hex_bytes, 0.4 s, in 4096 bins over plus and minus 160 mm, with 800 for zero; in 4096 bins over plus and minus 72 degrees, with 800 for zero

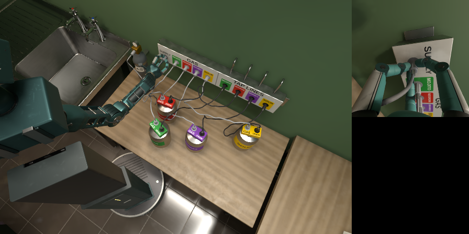R -96 1010 832, 51 10 85, 59 -77 -26, 9, tips 0 -8 146, 18 10 150, -9 5 148. Base. Camera 1293, -2 91 41, 100 2 0

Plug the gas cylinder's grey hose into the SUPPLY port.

8007F0769800800800B69800800800800800800800800800805800800
